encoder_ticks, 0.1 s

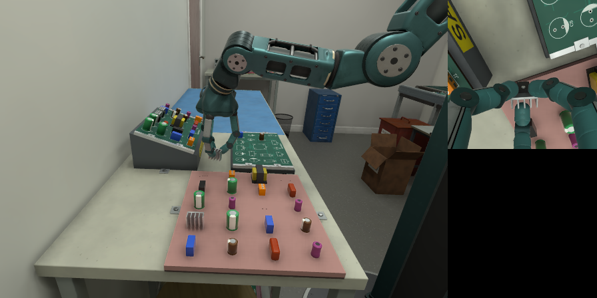R joints 33 25 73 -28 -69 -132, 469 -309 846, 1 0 -100, -23 97 -1, 18, tips 0 -14 152, 15 8 152, -18 10 153. Torso joints 735. Base. Camera 696 234 1100, -38 -83 -40, -91 41 3
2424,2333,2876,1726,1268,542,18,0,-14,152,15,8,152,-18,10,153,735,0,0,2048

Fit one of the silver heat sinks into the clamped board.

2457,2341,2864,1654,1179,701,3,0,-9,150,9,6,149,-8,4,148,735,0,0,2048
